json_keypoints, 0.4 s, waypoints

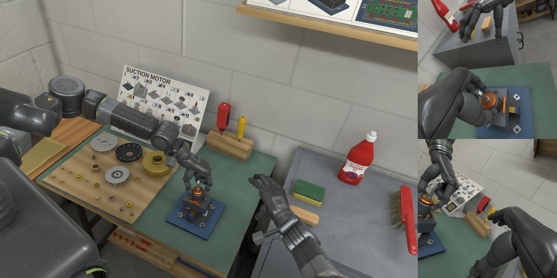R 558 -184 152, 33 56 -76, 49 59 64, 96, tips 15 -12 123, 21 106 124, 4 106 125, -13 107 122, -28 104 102. L 479 -18 126, -14 -12 -98, -67 74 1, 19, tips 14 -23 124, 14 -69 125, 6 -45 63, -10 -43 56, -22 -42 51. Base. Camera -17 -388 868, 63 44 -64, 62 -79 7
{"right": {"points": [518.2, -251.1, 243.1, 529.6, -218.2, 114.5, 586.6, -150.3, 189.2], "thumb": [14.9, -12.1, 123.1], "index": [21.1, 105.7, 124.2], "middle": [4.0, 106.3, 125.3], "ring": [-12.5, 106.7, 121.6], "little": [-28.1, 104.4, 102.2]}, "left": {"points": [496.8, -3.8, 244.3, 466.3, -3.8, 126.6, 492.7, -32.6, 126.3], "thumb": [14.0, -23.0, 124.3], "index": [14.5, -69.3, 125.0], "middle": [6.4, -44.8, 62.8], "ring": [-10.0, -43.4, 55.6], "little": [-21.9, -42.0, 50.5]}, "base": [0.0, 0.0, 0.000]}

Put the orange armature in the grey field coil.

{"right": {"points": [518.2, -251.2, 243.0, 529.5, -218.3, 114.4, 586.6, -150.4, 189.1], "thumb": [14.9, -12.0, 123.1], "ring": [-12.6, 106.7, 121.6]}, "left": {"points": [497.3, -3.7, 231.7, 472.0, -9.4, 113.9, 488.1, -27.0, 113.7], "thumb": [16.2, -46.1, 118.1], "index": [18.5, -47.8, 118.4], "middle": [6.5, -44.8, 62.8], "ring": [-10.2, -43.7, 55.4], "little": [-21.5, -42.0, 50.5]}, "base": [-0.1, -0.1, 0.000]}
